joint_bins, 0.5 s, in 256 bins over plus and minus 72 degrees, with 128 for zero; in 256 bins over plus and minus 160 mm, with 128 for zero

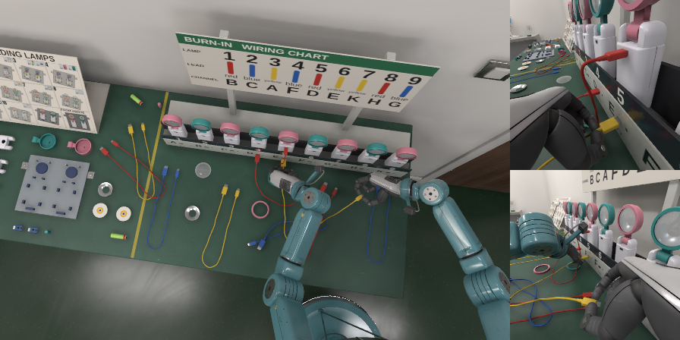R joints 67 0 -54 45 90 -58 -8, 563 99 105, -43 50 -75, 74 67 2, 2, tips 18 34 106, 19 57 108, 7 45 66. L joints 39 14 -20 74 -22 -81 116, 638 346 27, 56 0 -83, 0 -100 0, 0, tips 17 -37 105, 19 -51 107, 6 -44 69. Torso joints 298. Base. Camera 291 398 1357, 24 3 -97, 14 -99 1

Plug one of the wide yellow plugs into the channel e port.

128 128 128 127 128 128 127 0 128 128 128 128 128 128 128 128 128 130 127 128 125 128 129 128 1 129 126 127 129 130 127 128 128 124 128 128 128 128
